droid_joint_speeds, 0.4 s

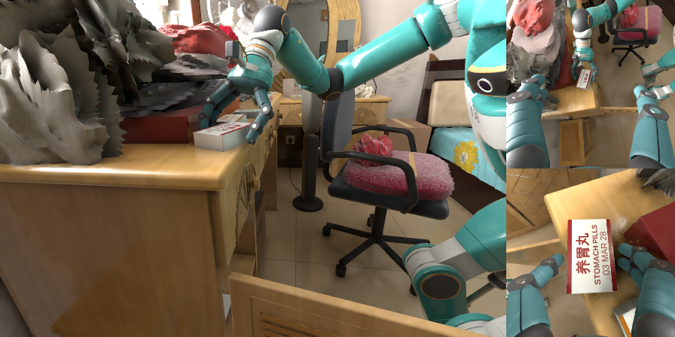R joints 79 36 -33 103 -120 79 -97, 569 24 809, 29 56 -78, 93 -37 7, 81, tips 0 -49 145, 12 48 147, -12 49 147. L joints 82 74 -5 100 -59 93 -142, 488 196 1068, 8 -76 -65, -94 16 -30, 126, tips 0 75 145, 12 -74 147, -12 -74 147. Torso joints 341. Camera 449 442 904, 17 -91 -37, -98 -17 -4

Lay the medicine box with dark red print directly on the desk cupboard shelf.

[0.01, 0.00, 0.00, 0.01, 0.00, 0.01, 0.01, 0.55, 0.000, 0.033, 0.000, 0.000, -0.028, 0.000, 0.000, -0.030, 0.000, 0.00, 0.00, 0.00, 0.00, 0.00, 0.00, 0.00, 0.00, 0.000, 0.000, 0.000, 0.000, 0.000, 0.000, 0.000, 0.000, 0.000, 0.000]
